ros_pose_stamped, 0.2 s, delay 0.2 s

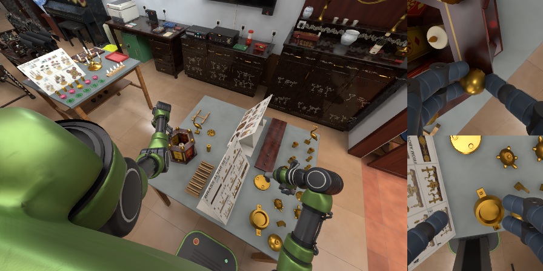R 464 -126 1146, 17 -2 -99, -9 -100 1, 53, tips 0 -36 145, 12 35 146, -12 34 146. L 549 551 984, 9 -19 -98, -44 87 -22, 16, tips 0 17 145, 12 -15 147, -12 -17 147. Base. Head 28 53. Camera 100 37 1820, 53 28 -80, 47 -88 0
right_pose: {position: {x: 0.4635, y: -0.1264, z: 1.1464}, orientation: {x: 0.995, y: -0.046, z: 0.085, w: 0.006}}
right_gripper: {position: 0.0530}
right_thumb: {thumb_x: 0.0000, thumb_y: -0.0356, thumb_z: 0.1452}
right_index: {index_x: 0.0115, index_y: 0.0346, index_z: 0.1465}
right_middle: {middle_x: -0.0115, middle_y: 0.0344, middle_z: 0.1463}
left_pose: {position: {x: 0.5494, y: 0.5509, z: 0.9841}, orientation: {x: -0.228, y: 0.968, z: -0.106, w: 0.023}}
left_gripper: {position: 0.0156}
left_thumb: {thumb_x: 0.0000, thumb_y: 0.0169, thumb_z: 0.1451}
left_index: {index_x: 0.0115, index_y: -0.0145, index_z: 0.1467}
left_middle: {middle_x: -0.0115, middle_y: -0.0170, middle_z: 0.1472}
base: {forward: 0.0000, left: 0.0000, turn_left: 0.000}
head: {pan: 0.488, tilt: 0.919}

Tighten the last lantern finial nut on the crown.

right_pose: {position: {x: 0.4636, y: -0.1267, z: 1.1463}, orientation: {x: 0.995, y: -0.046, z: 0.085, w: 0.006}}
right_gripper: {position: 0.0534}
right_index: {index_x: 0.0115, index_y: 0.0349, index_z: 0.1465}
right_middle: {middle_x: -0.0115, middle_y: 0.0347, middle_z: 0.1463}
left_pose: {position: {x: 0.5513, y: 0.5514, z: 0.9844}, orientation: {x: 0.277, y: 0.956, z: -0.097, w: -0.029}}
left_gripper: {position: 0.0009}
left_thumb: {thumb_x: 0.0000, thumb_y: 0.0018, thumb_z: 0.1396}
left_index: {index_x: 0.0115, index_y: -0.0055, index_z: 0.1434}
left_middle: {middle_x: -0.0115, middle_y: -0.0040, middle_z: 0.1422}
base: {forward: 0.0002, left: 0.0001, turn_left: 0.000}
